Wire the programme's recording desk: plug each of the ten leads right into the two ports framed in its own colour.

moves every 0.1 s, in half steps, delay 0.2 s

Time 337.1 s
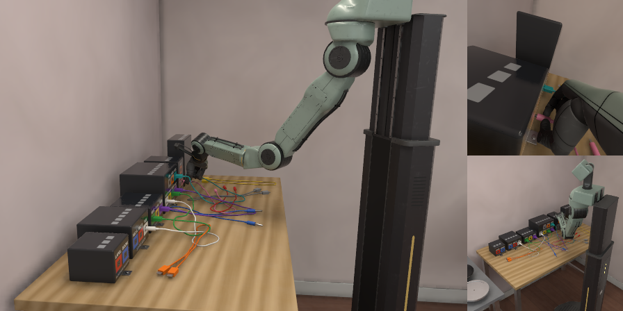C511 R448620684464593507518499598000t521542629i525566631m508555576r487552568e536569598

R489496503499490493500
R487496501500498492500
R486496500500506492500
R484498499500510497500
R484500499501508504500
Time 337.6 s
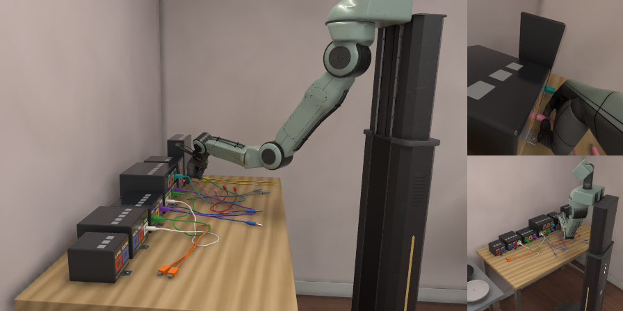C511 R448620684466594505513500599000t521542628i525566631m508555576r487552568e536569599

R486500500501500507500
R487498501500494506500
R486498503500492500500
R484498501500494497500
R484498501500498494500
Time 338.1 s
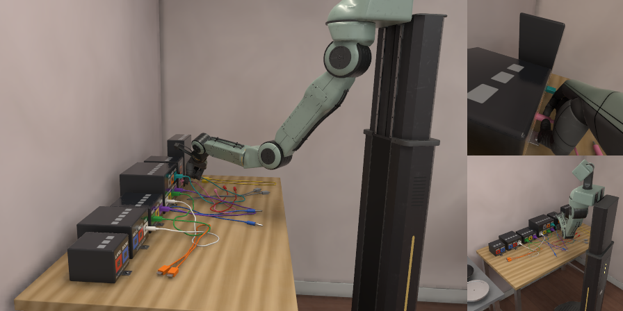C511 R447620684464593505514500599000t520542628i525566631m508555576r487552568e536568599

R484496501500502494500
R486498500500504500500
R487498501501502504500
R492498500501500504500
R497498500501498504500
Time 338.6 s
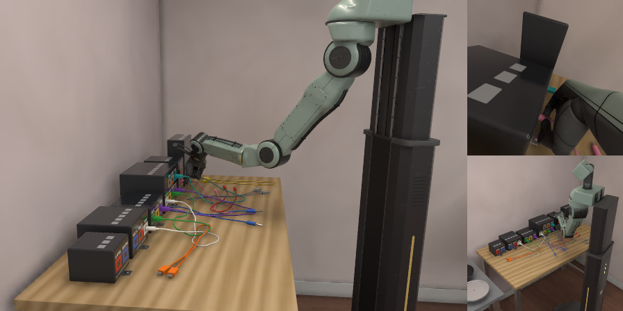C511 R447620684466594506515500599000t520542628i525566631m508555576r487552568e534567599

R500498500500498503500
R501498499
Rt506522488
hold
hold
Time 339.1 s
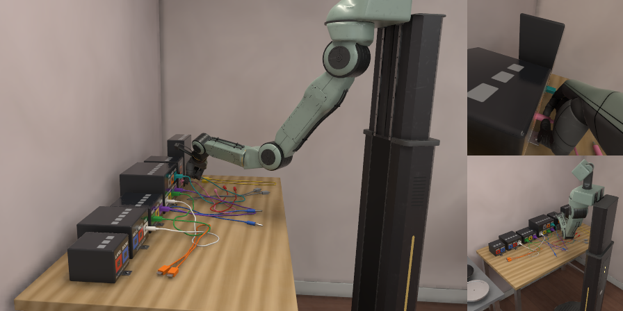C511 R447620684463593506515500599000t521542629i525566631m508555576r487552568e536569598

Rt502512495i502489494
Rt499500500i500499500
R500500500t500499500i500501500
hold
Rt500500499i500500499
Rt500499499i500501499
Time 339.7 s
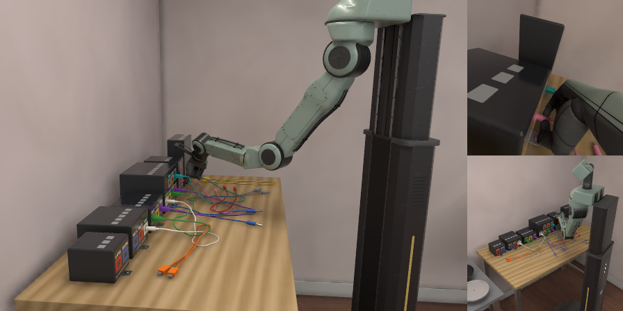C511 R447620684463593506514500599002t521540629i524568632m508555576r487552568e536569598

Rt500495499i499505499m500500501r500500501
Rt501491500i499511499m500499506r500498505
Rm500500507r500497508
Rt501498500i499505500m500500507r500497508
R506490500t501502500m500500506r500499506
R514472497m500499505r500499504
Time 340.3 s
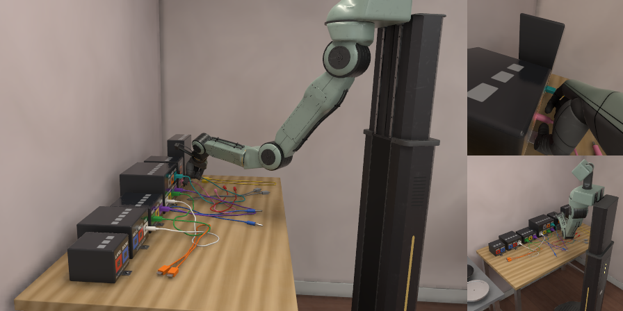C511 R447620684464593506514500599015t522532629i523578630m508554582r487549574e536569598

R520452489499494499500t500502500m500499505
R524436476499484496500m500500502r500500501
R521428456500470492500m500499502
R514426435500454486500
R505434421501442482500
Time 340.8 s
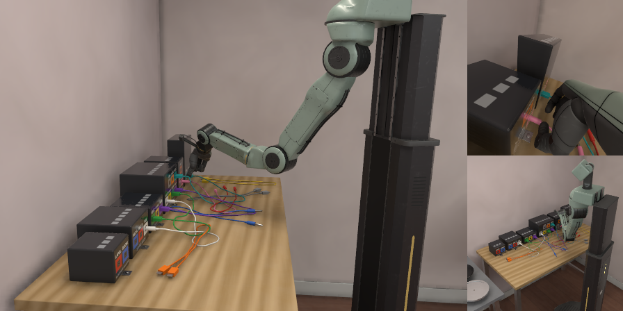C511 R452608680465594503506500600012t522535629i523578630m508553589r487548579e540571597

R501448417503438483500
R500462415506438483500
R500472415507440484500
R500480412507440484500
R500486412508440486500
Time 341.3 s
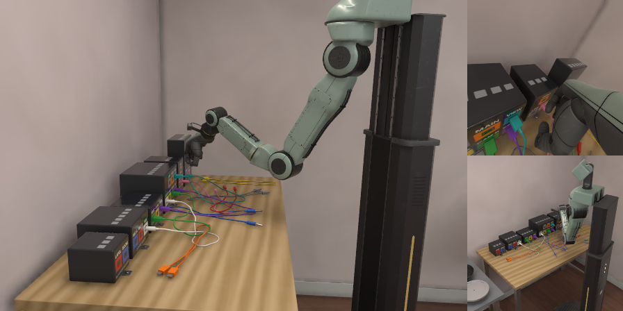C511 R454593658482598493454498589011t522535628i523578630m508552590r487549579e545575592

R501492411510438487500
R501498411511438489500
R501500411514440491500
R503504409514440491500
R504508411514440494500
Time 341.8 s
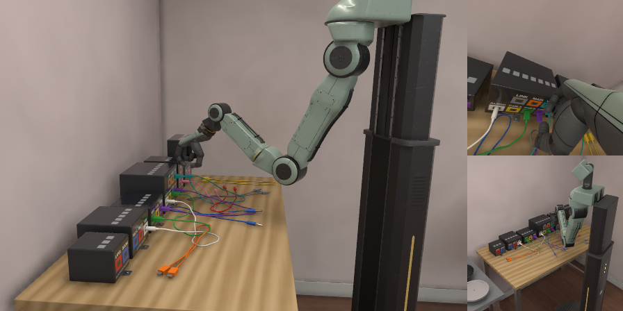C511 R455591634497600499413498549011t522535628i523578630m508552590r487549579e548578586

R504514411516440496500
R505522409516440499500
R505530409516440501500
R507538414514442503500
R507544419514444503500
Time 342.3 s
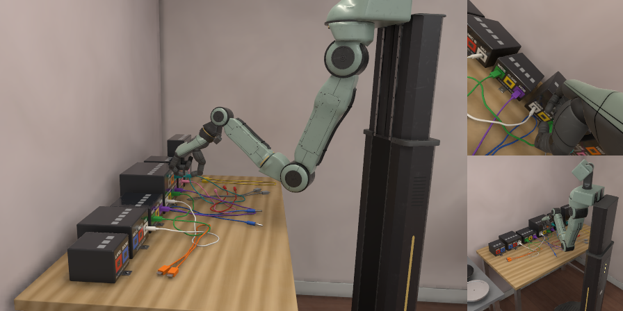C511 R457594610497599515400498494011t522535628i523578630m508552590r487549579e553582578

R506546429511452503500
R504542442508462506500
R504532456506470506500
R504522470503478503500
R501514482501486501500
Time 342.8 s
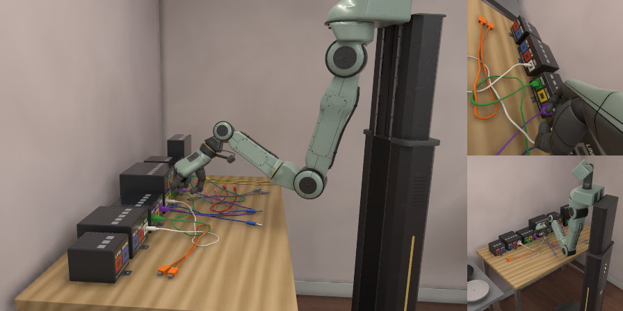C511 R458605591485596523413498451011t522535628i523578630m508552590r487549579e563585571

hold
hold
hold
Rt500499502i499501503
Rt501493509i498510512
Rt500475519i496528519
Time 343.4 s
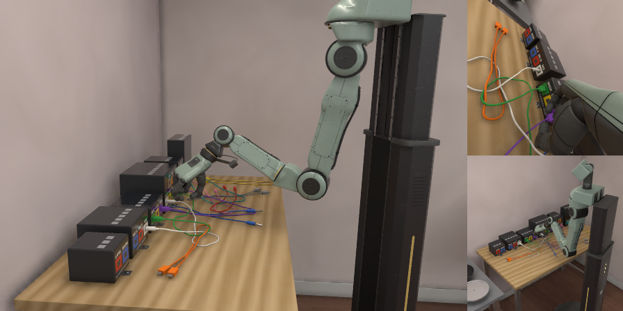C511 R458608588482596523418498443011t522535629i523578631m508552590r487549579e565586569

Rt501465518i497537514
Rt498463509i499532504
Rt497475500i501518498
hold
hold
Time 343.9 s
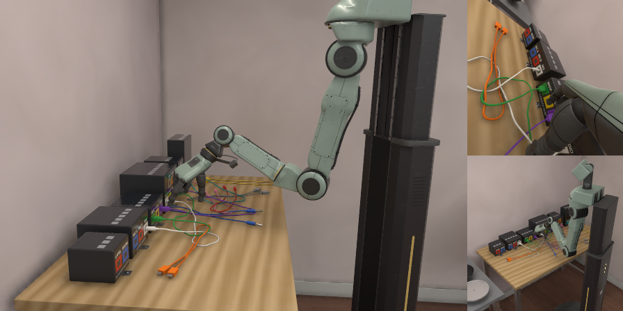C511 R458608588482596523418498443073t522495649i519620649m508552590r487549579e565586569

Ri500501500
hold
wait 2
R501500487501492501500t500508501i500490502
R503500472504482504500t500512501i500487502
R504500459506472506500t500513501i500486501
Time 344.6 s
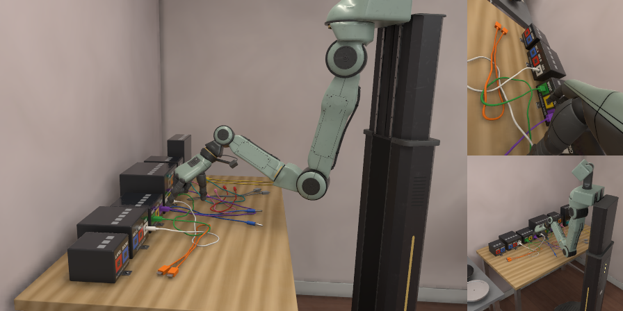C511 R458608587481596523418498443082t519487647i520625648m508552590r487549579e565586569

R506502449507464507500t500511500i500489500
R507502439509456508500t500511500i500489500
R508500432509452511500t500511500i500489500
R507500428507450513500t500511500i500489500
R507502428504448513500t500511500i500490500
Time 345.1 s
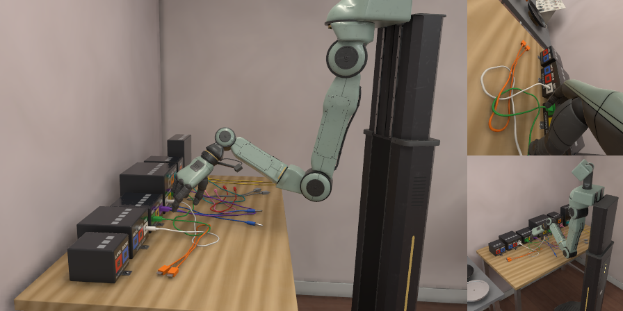C511 R459608571465592520446498416049t520509649i520601650m508552590r487549579e568586567

R507502431503448514500t500511500i500490500
R506502432503450514500t500510500i500489500
R506502432500450514500t500509500i500489500
R506502432499448516500t500509500i501489500
R506502432497448514500t500509500i500495500
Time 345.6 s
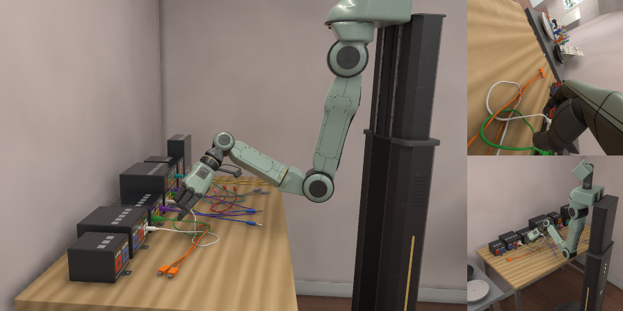C511 R460608551447585502492497400025t520524649i520585650m508552590r487549579e568586566

R506500432496450513500t500501500i500499500
R504502434496450513500t500507498i501490497m500500498r500500499
R503504435494448514500t499500500i500498500m500501500r500500501
R501502434493448513500t500503500r500500501
R501502434492450511500t500499501m500500501
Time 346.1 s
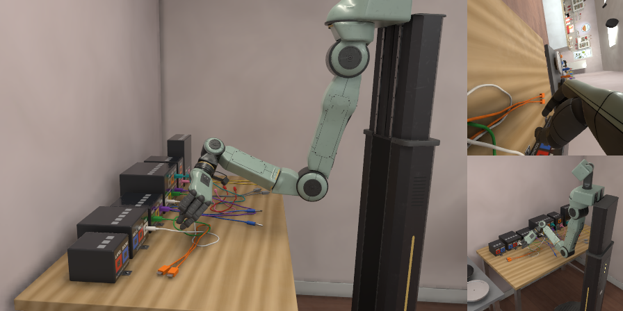C511 R461608533442577475536497407012t520533648i521575649m508552589r487549579e563586565

R500504435490450510500t501514497i502486496m500500498r500500498
R500506435489450509500t500500501i500499500m500499500r500500499
R498506436489452509500t500503500i500498500m500500501
R498508442490456507500t500495501i499508502m500500501r500500501
R500512452492464506500
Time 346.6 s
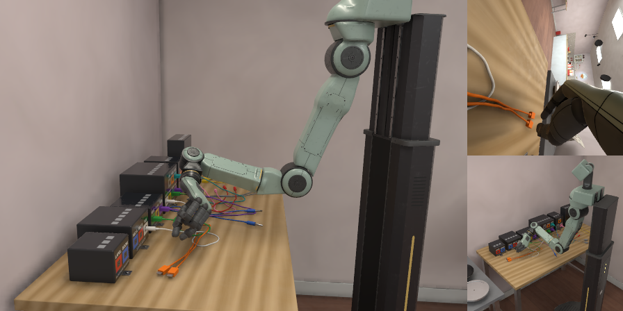C511 R462609513454567442576496435005t520538648i521571649m508552589r487549579e549582563

R500516463493472504500
R500520477496484501500
R500520492
R500514500500498500500
hold
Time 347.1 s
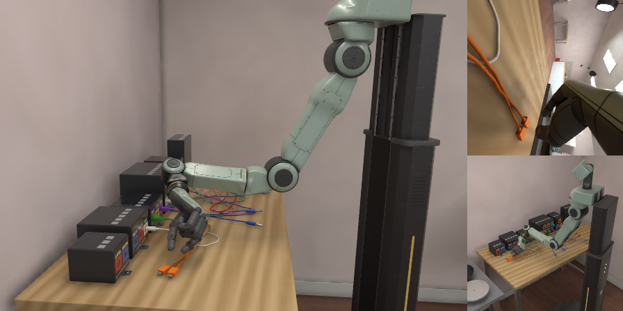C511 R463614501469561427590496458011t520535648i521577650m508552590r487549580e537576559

hold
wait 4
R499500499
hold
hold
hold
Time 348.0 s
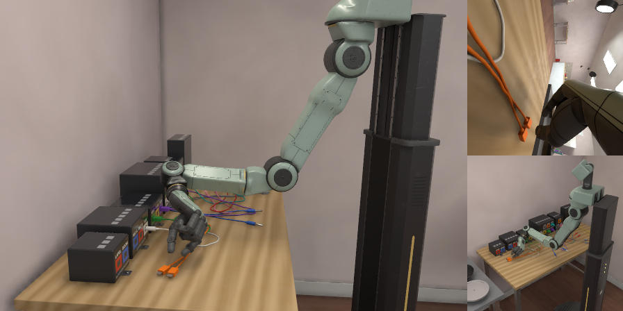C511 R462614501469561427591496458011t520535648i521577650m508552590r487549580e536576559

R504508499t500497500i499503500
R507518496
R510526493
R511530494500502500500
R510530496i500501500
R506526497
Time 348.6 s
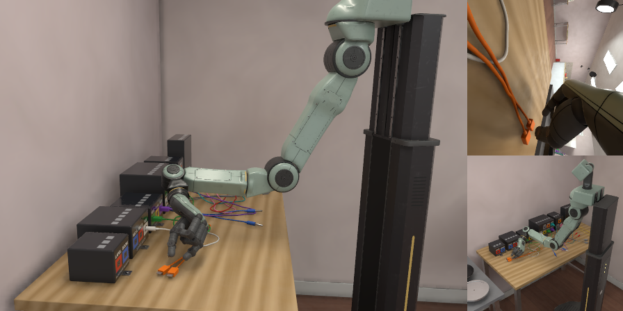C511 R464618501469561427591496458014t519533648i520579650m508552590r487549580e537576559

R501520499
R500514500
R503508500
R504502499
R508500497
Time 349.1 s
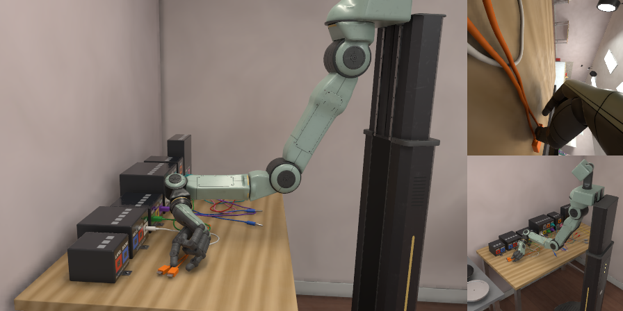C511 R465624500469561427590496457015t519532648i520580650m508552590r487549580e539577559

R513500496
R517500494
R518500496
R516500496
R511500497
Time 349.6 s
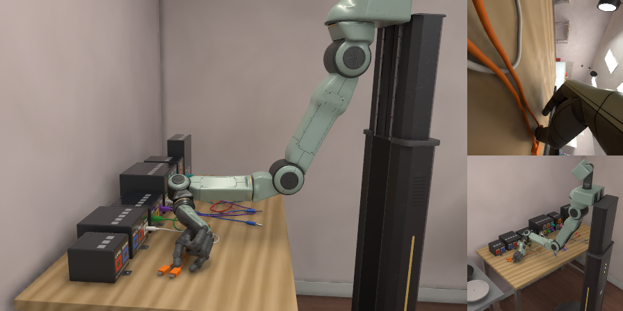C511 R468624499469561428590496457015t519532648i520580650m508552590r487549580e541578559

R504500499
R497500500
R496500501
hold
hold
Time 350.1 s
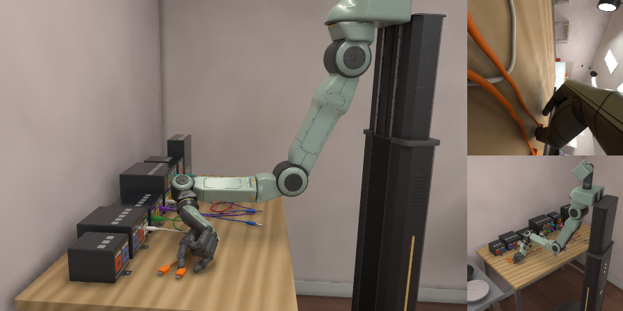C511 R470624498469561428590496457015t519532648i520580650m508552590r487549580e544579559

hold
R494500503500492500500
R489500506500486500500
R486500506501482499500
R487500504501484499500
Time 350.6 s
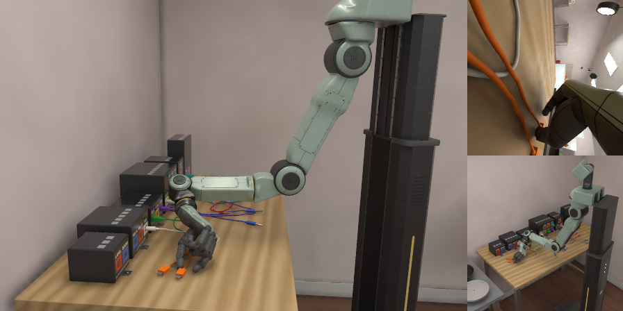C511 R469624499471561426592496461015t519532648i520580650m508552590r487549580e542579559

R490500496500490500500
R494500489
R497498486
R499500487
R499500490
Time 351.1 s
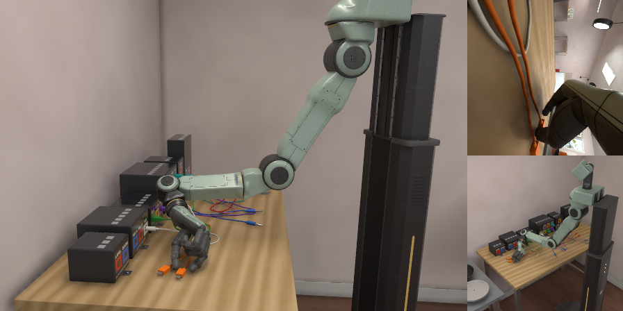C511 R467624498479561424595496470015t519532648i520580650m508552590r487549580e533574557

R499502496
hold
R500500500
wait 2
R500502497
R501504496t501499501
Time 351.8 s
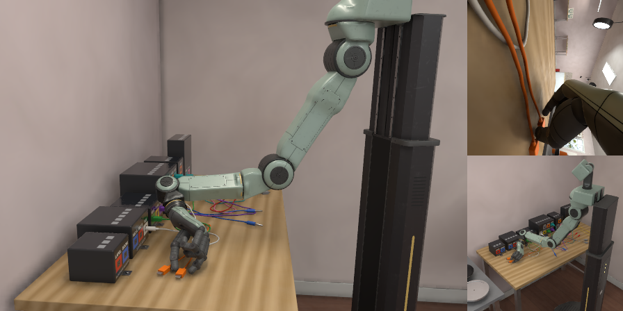C511 R466624496479561424595496470015t519532648i520580650m508552590r487549580e532573557

hold
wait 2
Rt502502500i500498500
R499502499t501506500i500495500
hold
Rt501506500i500495500
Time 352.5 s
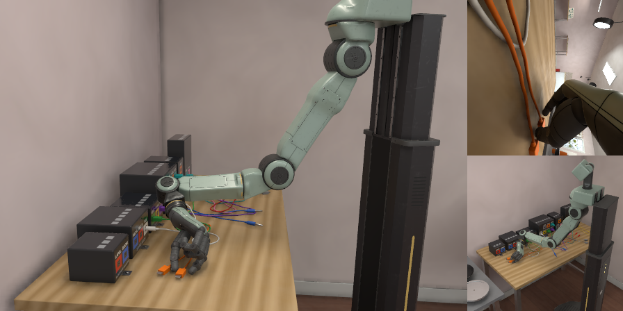C511 R467625496479561424595496470015t518532649i520580650m508552590r487549580e532574556

Rt502506500i501495500
Rt502506500i501494500
Rt502503499i501497499
Rt502508497i501492497m500500498r500500498
Rt502513496i502487496m500499496r500500496
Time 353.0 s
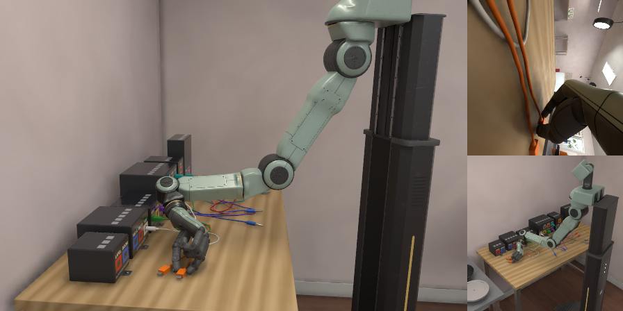C511 R467625496479561424595496470006t518538649i521574651m508552589r487549580e532573556

Rt502514495i502485495
Rt502514496m500500496r500500496
R500498500m500500496r500500497
R499496501m500500496r500500497
R500492503t502512497i502488496m500500496r500501497
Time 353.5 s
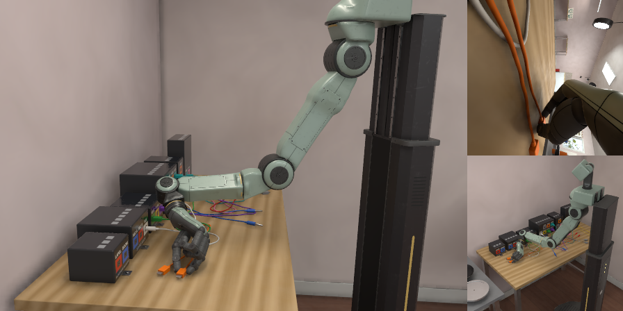C511 R467625496479561424595496470004t518540648i521573650m508552585r487549575e532573556

R500488506t501507498i501492498m500500496r500501497
R501484507t501506499i501494499m500500496r500501497
R501480507m500501497
R501476507i501493498r500501498
R499474504
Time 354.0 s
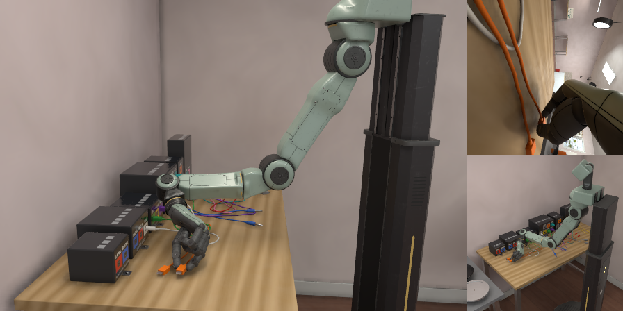C511 R467622497479562424595496470005t518539648i521573650m508552579r487550570e533574557

R499476501
R500478500
R500484500
R500490500
hold
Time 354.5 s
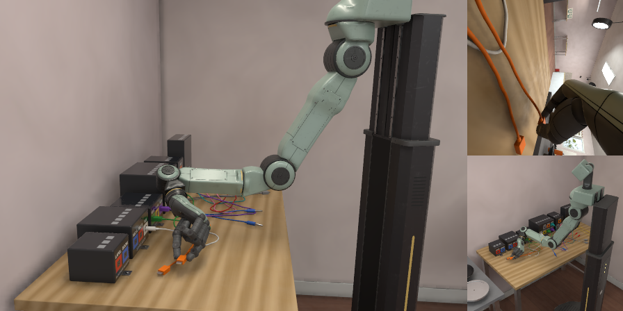C511 R467615498479562424595496470006t518539649i521573650m508553577r487551568e534574557

hold
hold
R503482503500502500500t501509497i501491497
R504464510497506500500t501510497m500501499r500501500
R516456530493514501500r500501499
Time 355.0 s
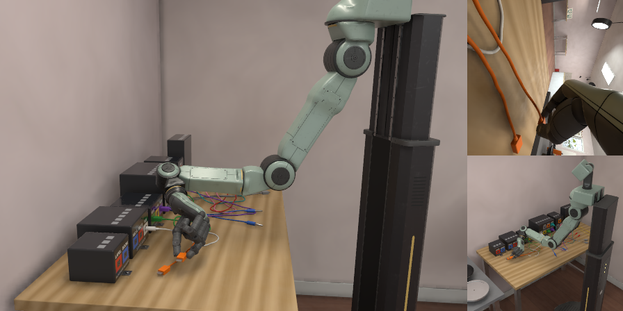C511 R467613498478562424595496469006t518539649i521573650m508553577r487551568e534575557

R526456551490524504500t502512497i502489497
R534456565487530507500t502514496i502487496
R538458572484534507500t502516495i502484495
R538462581486536506500t502518495i503482494
R536464589486538506500t503520494i504480493
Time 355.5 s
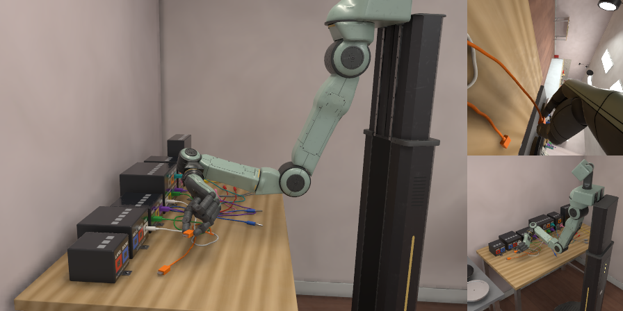C511 R472601510461555426587496451005t518540648i521573650m508554576r487552568e547581563

R530470595489538506500
R527476598492536503500i503479493
R523480599493534501500
R517484602493534501500
R513488603494534500500
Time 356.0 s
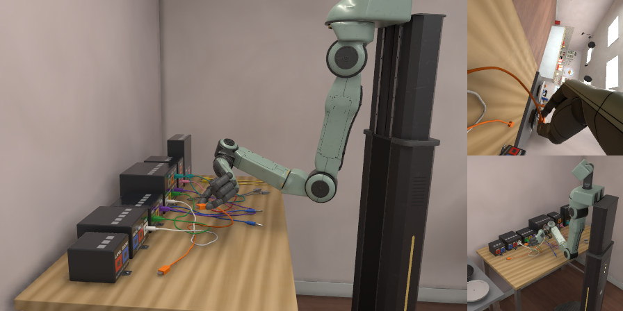C511 R480592539433545441563493423005t518540648i522573650m508554576r487552568e574587567

R512490602496532499500
R510492603497530497500
R507494603496530496500
R503496605494530497500
R497500605497530497500
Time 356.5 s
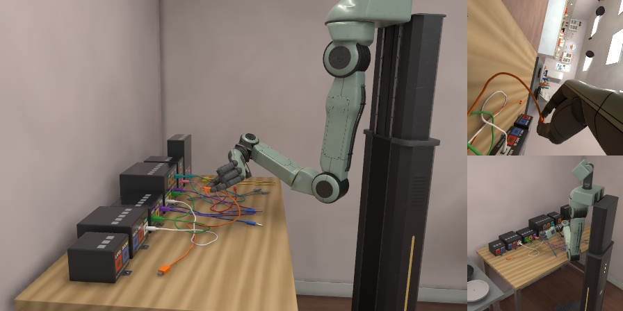C511 R482589566420544459540489409005t518540648i522573650m508554576r487552568e579588567

R492502605499528499500
R486504605499526499500
R479510603500526497500
R472512602500526497500
R466516599501522499500
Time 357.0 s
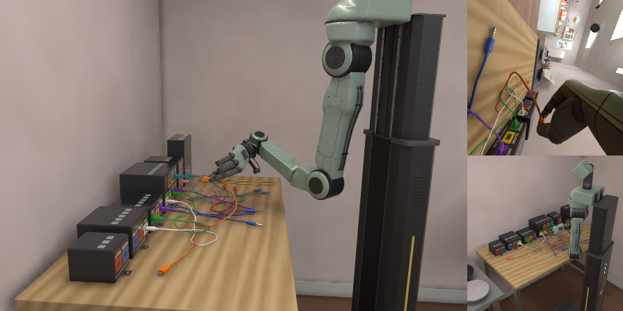C511 R480589595413544479516485403005t518540648i522573650m508554576r487552568e576587573

R459522595501520499500
R451526592504518499500
R445526589504516499500
R442526581503516497500
R444526571503514497500
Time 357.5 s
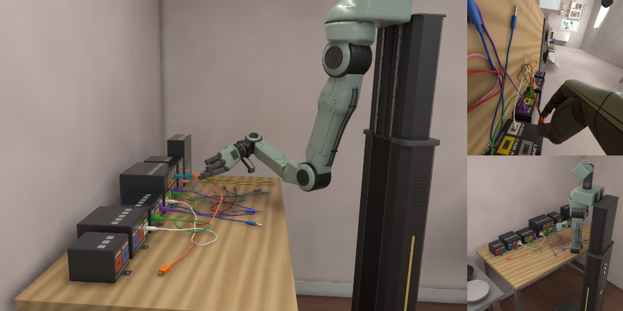C511 R469594622411545495498485401005t518540648i522573650m508554576r487552568e568584585

R446522551504510499500
R449518531
R459512516501504499500
R470508507
R482506501t503518494i503480493m500500499
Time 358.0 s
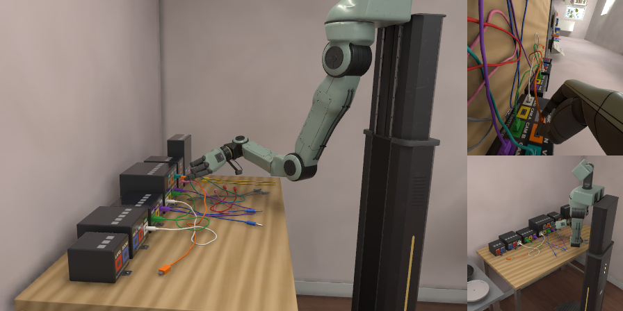C511 R454600637411546503490487401005t518540648i522573650m508554576r487552568e558578597

Rt503512496i502486495
Rt502508498i501490497
hold
Ri501491497
Rt501510497
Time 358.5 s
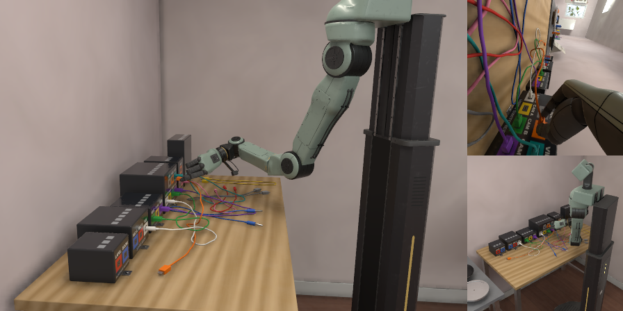C511 R451601637412546504489487401006t519539649i521573650m508554575r487552568e556577599

R499498501501500496500t501511497i501490497
R497498500503500489500
R493496499504498484500
R493496499506498483500i502489497
R493496499506498483500
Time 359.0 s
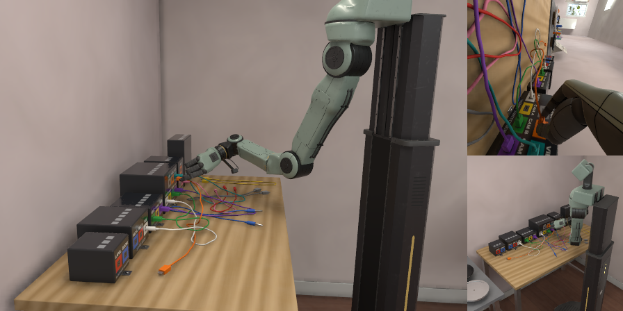C511 R451601637414551505488489401006t519539649i521573650m508554575r487552568e555577599

R494496500506500483500
R497498500503500489500
hold
hold
R499498501499498499500
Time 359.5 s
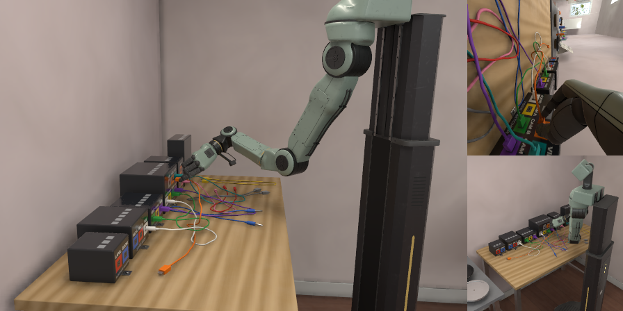C511 R449601637422562506488495401006t519539649i521573650m508554575r487552568e551575601

R497498500500496497500t501512497i502487496
R497498500
R497500500
R496500501
R494500500
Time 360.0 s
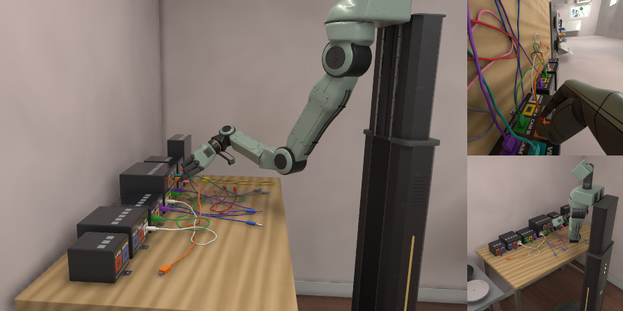C511 R449601637422563504490495401006t519539649i522573650m508554575r487552568e550574602

R494500500
R494500500
R494500500t501515495i502484494
Rt501518494i502482493
Rt501521493i503479492
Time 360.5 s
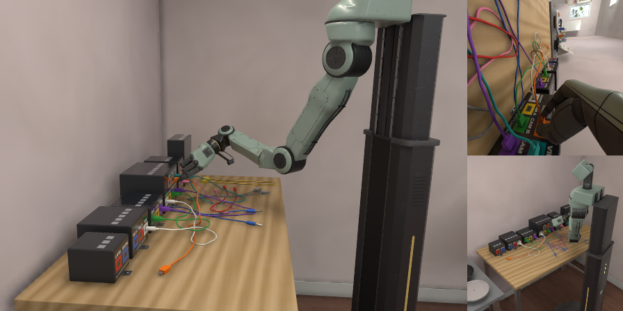C511 R448601637422563504490495401005t519539649i522573650m508554575r487552568e549573602

Rt502524492i504477491
Rt503530488i506471487m500500501
R494500500t504537484i507465483
R493500501500498500500i507464483
R492500503i507464482
R489500503500498500500
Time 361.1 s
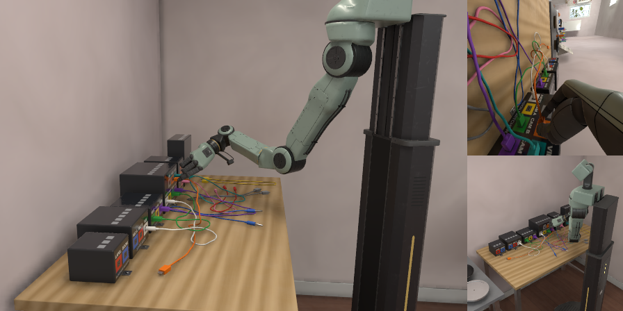C511 R448601637422563504490495401004t519540648i521572650m508554576r487552568e549573602

R486502503
R486502503500498500500
hold
R484502501
R484502501501500501500
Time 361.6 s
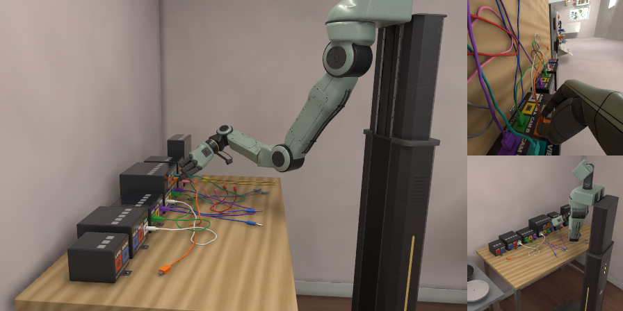C511 R447601638423563503492494400004t519540648i522572650m508554576r487552568e547572604

hold
hold
hold
Rt504537483i506463481
R487500501
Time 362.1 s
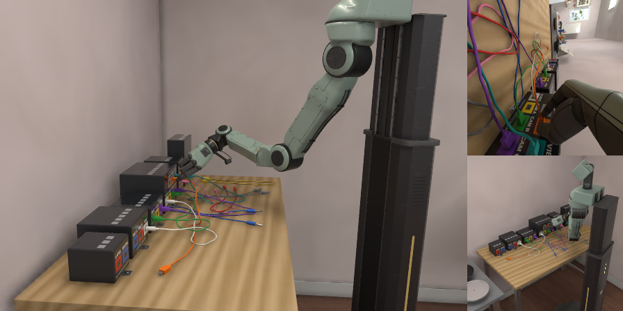C511 R446601638422563502493495400004t519540648i522572650m508554576r487552568e547571604

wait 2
R492502500500502500500
R497500500
R500500500
R501500499
R504500499
